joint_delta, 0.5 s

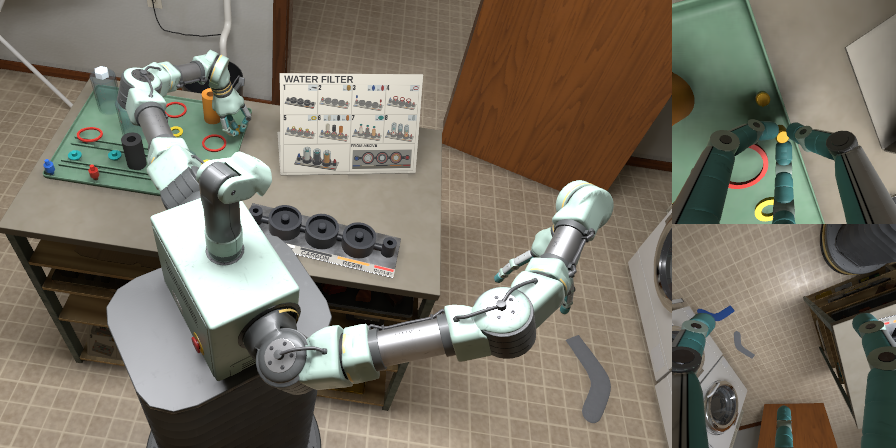R joints 117 31 -107 59 -112 123 74, 599 -283 320, 0 0 -100, 0 100 0, 142, tips 0 -82 147, 71 41 147, -71 41 147. L joints 34 92 -53 73 -93 73 -70, 360 675 48, 22 -10 -97, 87 -44 24, 11, tips 0 12 147, 13 -8 146, -11 -7 147. Torso joints 379. Base. Camera -208 -600 1321, 39 49 -78, 85 -52 9

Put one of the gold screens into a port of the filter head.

R501499499497500501497500 L999587158893307630815489t500494497i491505496m508505495 T499 B500500500
